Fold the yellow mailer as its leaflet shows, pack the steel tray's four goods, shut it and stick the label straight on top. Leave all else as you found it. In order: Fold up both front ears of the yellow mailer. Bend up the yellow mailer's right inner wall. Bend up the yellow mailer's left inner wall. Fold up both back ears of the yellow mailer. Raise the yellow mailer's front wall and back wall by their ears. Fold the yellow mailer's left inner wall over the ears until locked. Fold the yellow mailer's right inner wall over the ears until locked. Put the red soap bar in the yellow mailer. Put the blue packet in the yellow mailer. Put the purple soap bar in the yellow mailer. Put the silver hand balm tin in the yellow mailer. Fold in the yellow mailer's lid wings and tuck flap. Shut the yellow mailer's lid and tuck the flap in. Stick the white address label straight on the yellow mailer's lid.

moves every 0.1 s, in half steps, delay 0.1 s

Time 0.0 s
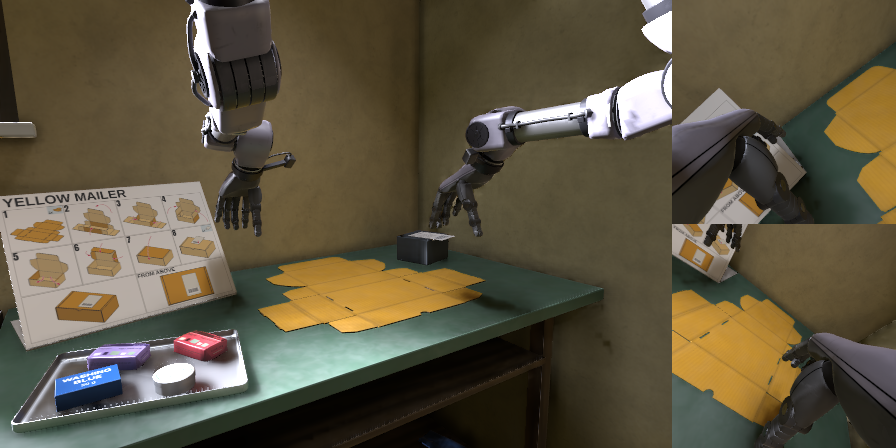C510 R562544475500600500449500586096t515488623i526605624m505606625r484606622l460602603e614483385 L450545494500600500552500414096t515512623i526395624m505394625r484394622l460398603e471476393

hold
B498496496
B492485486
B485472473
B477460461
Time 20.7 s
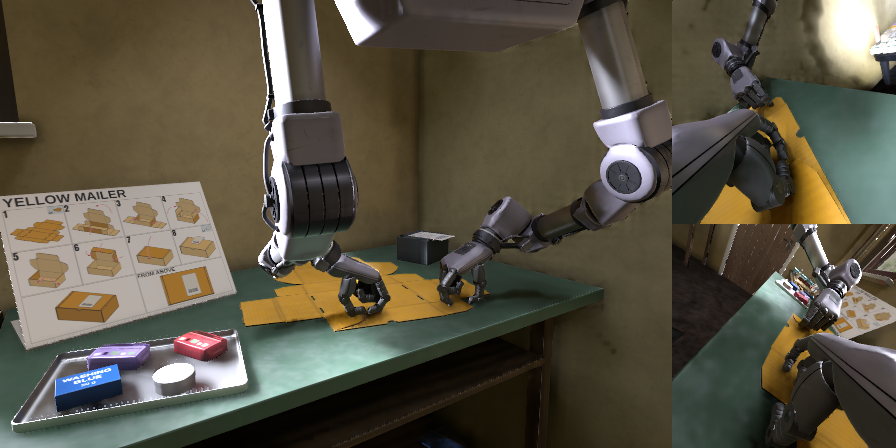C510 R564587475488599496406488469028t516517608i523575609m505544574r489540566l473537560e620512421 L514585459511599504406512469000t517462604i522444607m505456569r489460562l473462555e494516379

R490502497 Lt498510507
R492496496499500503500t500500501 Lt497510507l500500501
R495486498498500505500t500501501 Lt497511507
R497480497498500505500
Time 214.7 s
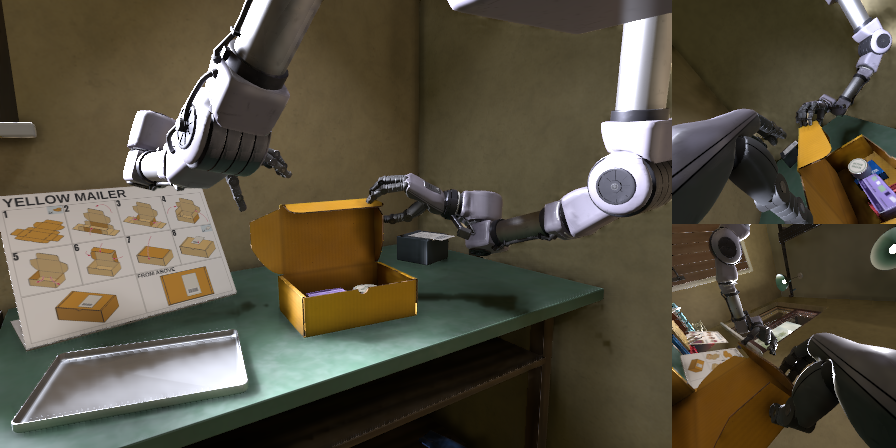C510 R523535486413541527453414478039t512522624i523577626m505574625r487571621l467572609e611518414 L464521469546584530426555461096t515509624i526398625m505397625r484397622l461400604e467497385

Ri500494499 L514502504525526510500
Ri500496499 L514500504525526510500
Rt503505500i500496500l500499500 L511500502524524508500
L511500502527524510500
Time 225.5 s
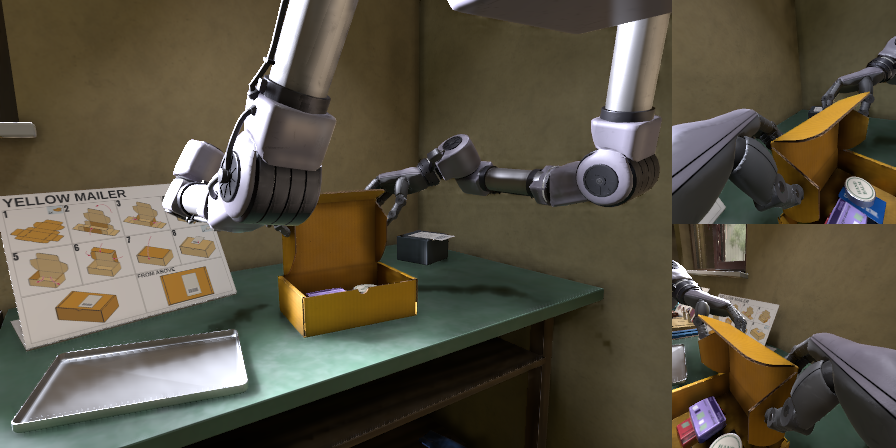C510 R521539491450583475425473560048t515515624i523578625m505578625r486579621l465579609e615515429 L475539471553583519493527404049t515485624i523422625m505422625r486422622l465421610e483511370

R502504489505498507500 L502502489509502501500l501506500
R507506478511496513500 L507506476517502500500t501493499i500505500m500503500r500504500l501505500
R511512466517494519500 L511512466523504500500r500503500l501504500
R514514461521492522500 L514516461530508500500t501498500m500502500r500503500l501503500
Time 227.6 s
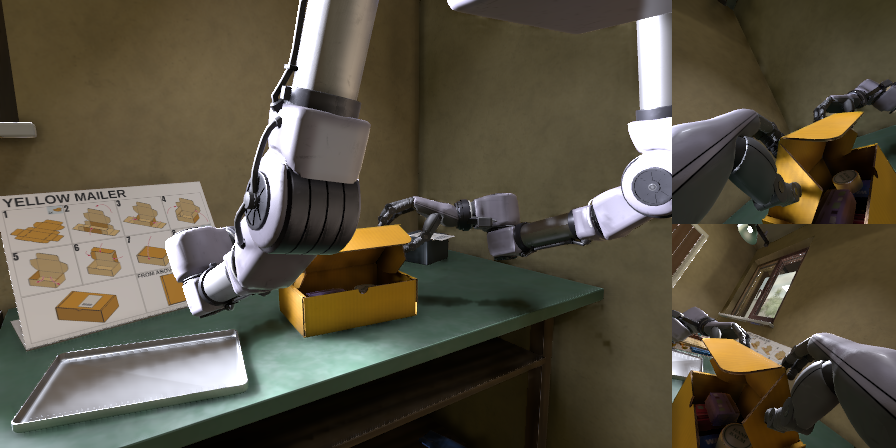C510 R531548475425566496436428526053t516513625i524582626m505581625r486582621l465581609e620517407 L482550454553563557475576440043t515483624i523423625m505425625r487430622l467430610e493516355

R502484489471502478500t499494500
R500484489471502478500i500502500m500502500
R500486489472502480500l500501500
R499486490472502480500
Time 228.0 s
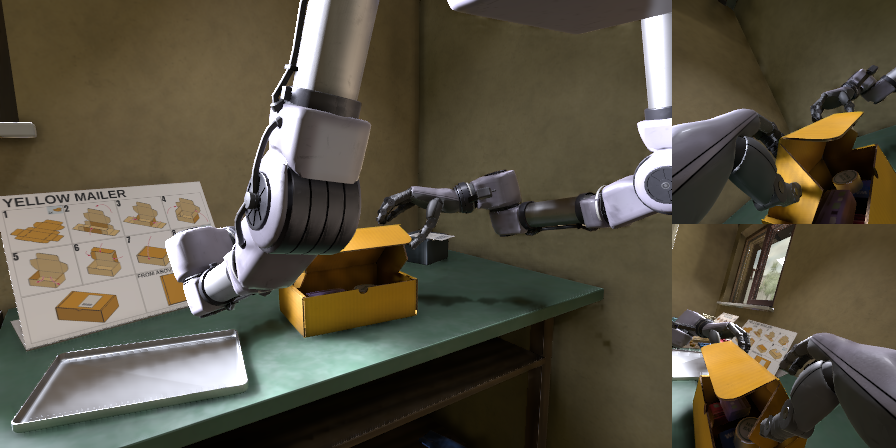C510 R532544474436575483426446540071t515503625i524589626m505590625r485589621l463589609e626516410 L482550454553563557475576440043t515483624i523423625m505425625r487430622l467430610e493516355

R499486490472502480500
R500486489471502478500
R500486487471502478500
R493488487472502480500
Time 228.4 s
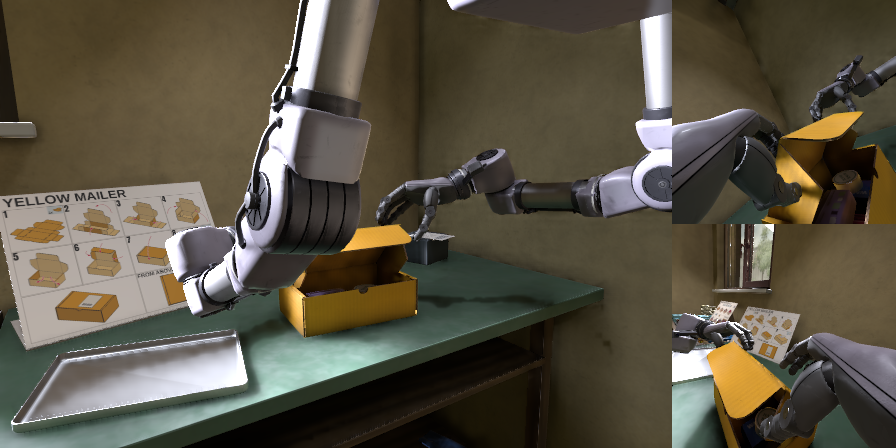C510 R532541471447579468420468551071t515503625i524589626m505590625r485589621l463590609e627515414 L482550454553563557475576440043t515483624i523424625m505425625r487430622l467430610e493516355

R470490481478502485500
R448496472486500490500
R436504470492500494500
R438512475
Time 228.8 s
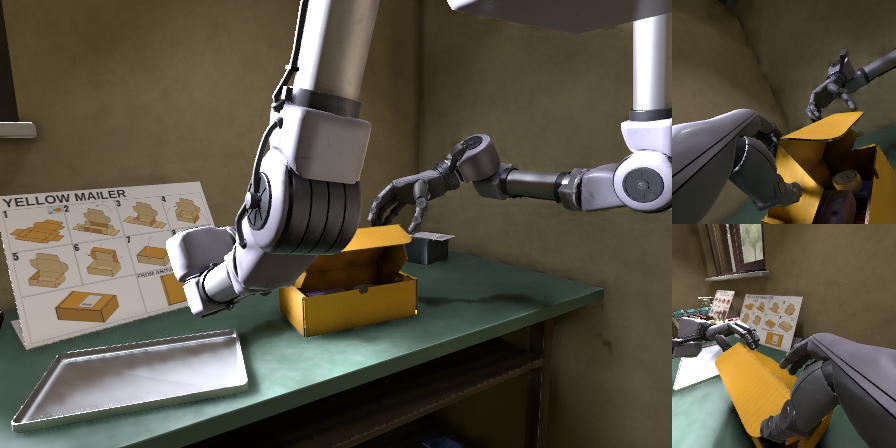C510 R527540466456578456418486556071t515503625i524589626m505590625r485589621l463590609e620516416 L482550454553563557475576440043t515483624i523424625m505425625r487430622l467430610e493516355

R450518486500500500500
R462526494 L497498499
R474532505 L480480497i500501500
R483530512t499501500 L461460497499502503500t500501500i500499500
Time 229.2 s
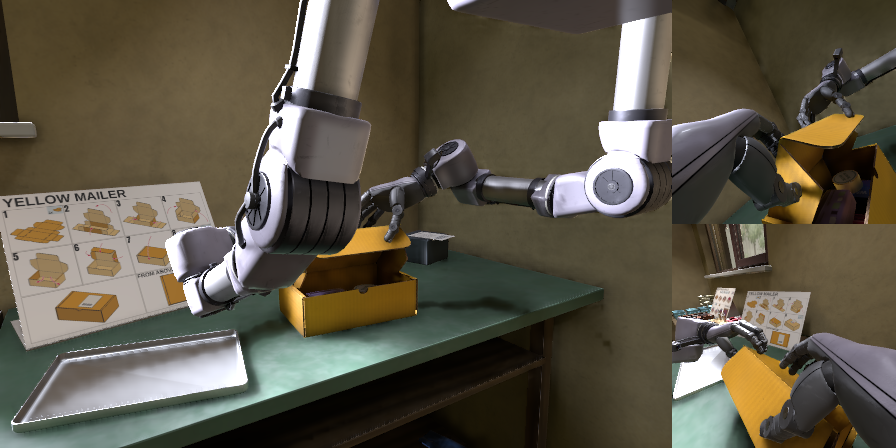C510 R515544462457578454418487556072t516503625i524589626m505590625r485589621l463590609e608518412 L482550453553563557475576440044t515483624i523424625m505425625r487430622l467430610e493515355

R491520512t499502500 L453452512497504510500m500498500r500498500l500498500
L458454530495510517500t500505500i501494500m500494500r499491500l498491500
Rt498503500 L472470535493514524500t500508500i501491500m500491500r499487500l498488500
Rt499505500i500499500m500499500r500498500l501498501 L485488531493516528500t500508500m500492500r499487500l498488500
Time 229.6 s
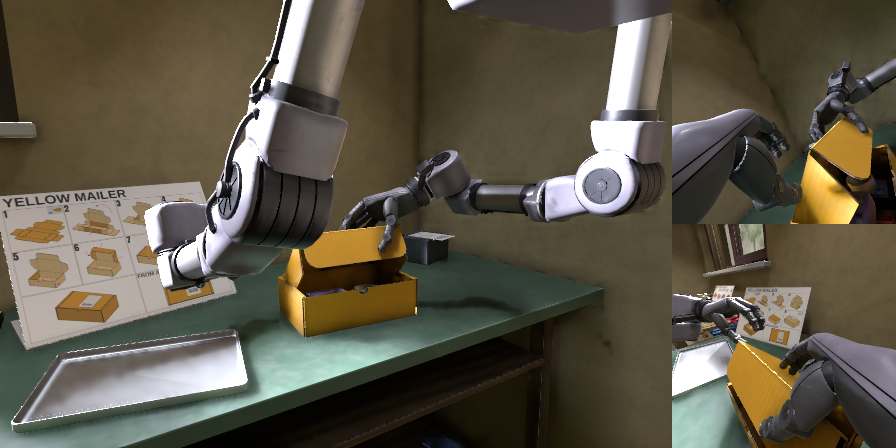C510 R513548464457578454418487556072t516503625i524589626m505590625r485589621l463590609e606518414 L473541456550568554468573439047t515484624i523422625m505423625r487427622l466427610e485513357

Rt499510500i500496500m500497500r500495500l501495501 L493500528492518531500l498493499
Rt500515500i500494500m500496500 L497504527492520531500
Rt499510500i500497500r500498500 L497504527491518533500l500499500
Ri500496500m500495500r500499500l500498500 L498506524491518533500
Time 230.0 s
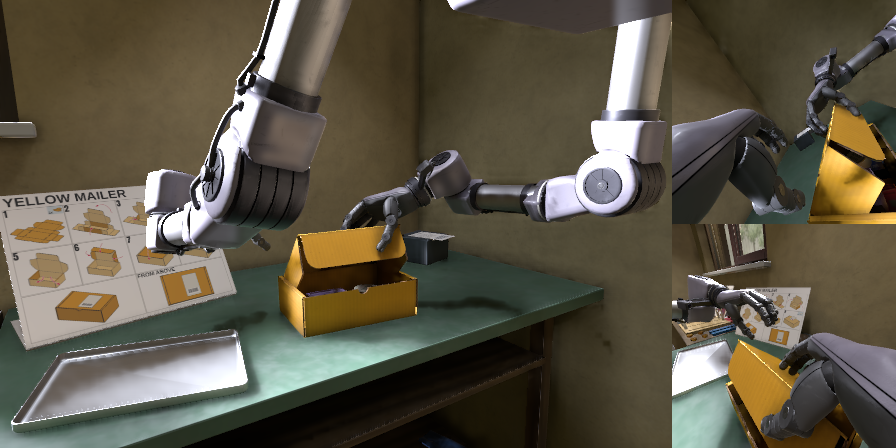C510 R513548464457578455418487556064t516508625i524586626m505588625r486586621l464585610e606518413 L471541462541580544446560441062t515492624i524415625m505415625r486415622l464415609e480510366

Rt498503500m500495500r500499500l501496500 L498506524492518531500
Rt498501500i500498500 L499506526492518531500
Rt498500500i500500499m500496500 L500510530491520533500
R500504500i500501500 L504520535490518531500t500497500i500503500m500502500r500502500
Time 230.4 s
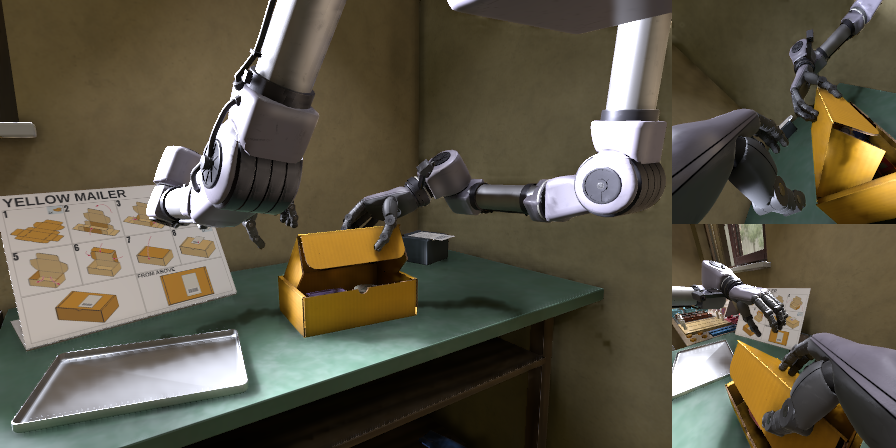C510 R513548464456578455418487556061t516510625i524584626m505587626r486586621l465581610e606518413 L469543467525591534426540446063t515492624i524414625m505415625r486415622l464414610e478507374

R498514507497498499500t499500500 L515538548493514524500t500498500i500502500m500501500r500504500l501504500
R497526510t499500499 L525560557496510518500t501490500i500506500m500503500
R499534504507500502500t498500500m500498500 L535574558497506510500t500498500i500502500m500501500r500501500l500499500
R504536492515500505500 L544578552t500495500i500503500m500502500r500501500l500500499
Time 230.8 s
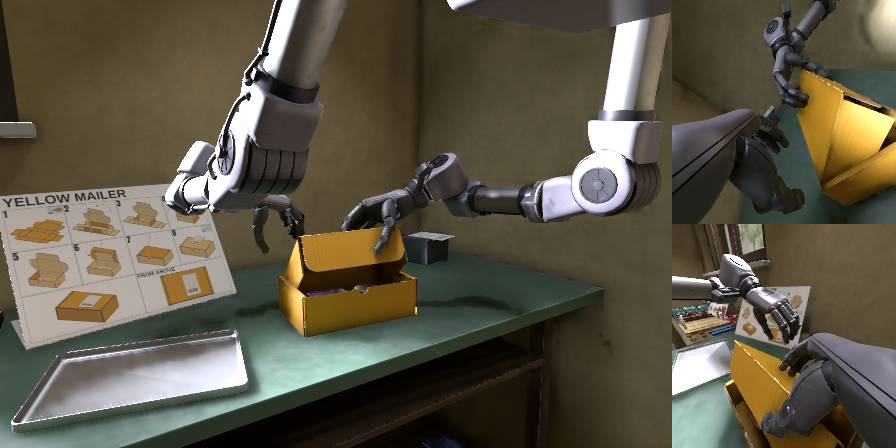C510 R513550466457577454418488556063t517508625i524585626m505586626r486585621l465580610e605518415 L471551476511596527414523454057t515489624i524417625m505416625r486418622l465418610e479503386

R508534487517500507500 L556576538t500502500i500500501
R507530489517498507500t496504500 L557566524t500501500l500502500
R504524492r500499500 L546546509m500501500
R501516497502498499500 L525522500
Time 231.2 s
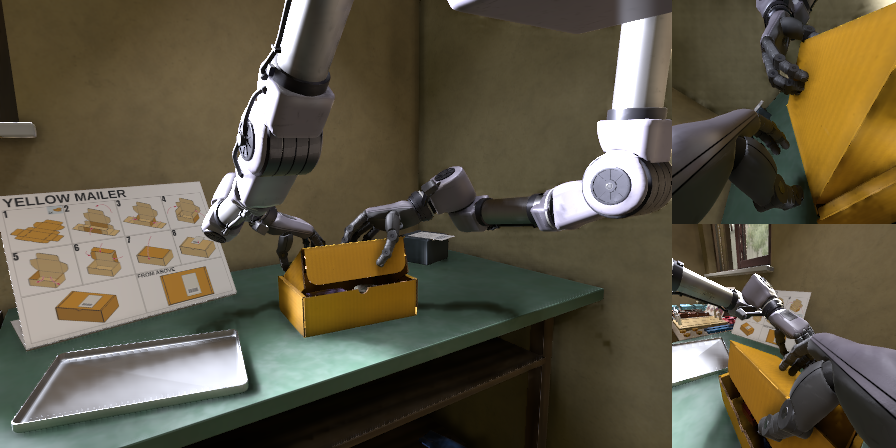C510 R513555464452580464420476554068t518504624i524585626m505588625r486587621l465580610e607518409 L483567484511596525414521455053t515487624i524419626m505418625r486419622l465418609e484499397

Rt497504500r500499501 L508508499i500500499
L504502499
hold
Rr500500499
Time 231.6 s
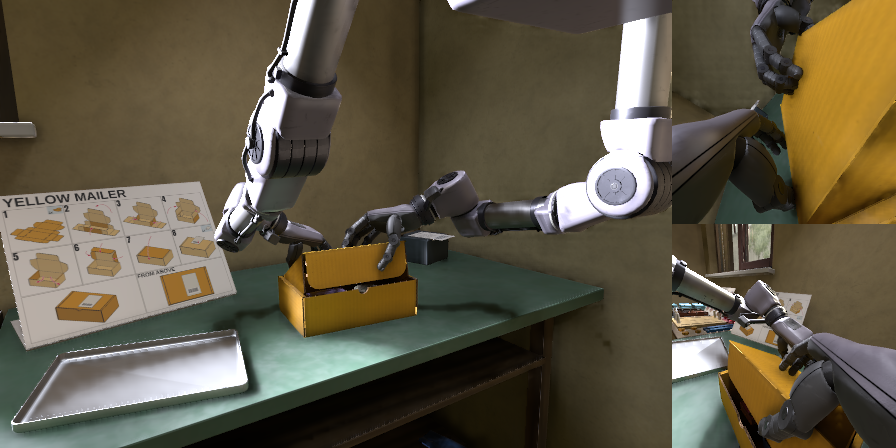C510 R514556464451580466420474554068t518504624i524585626m505588625r486588622l465580610e607518407 L486570484510596526414521454053t514487624i524419625m505419625r486419622l465418610e486500397

hold
hold
R502514495504494499500r500499501
R503520490510492499500 Lt502500501
R504520488509490495500
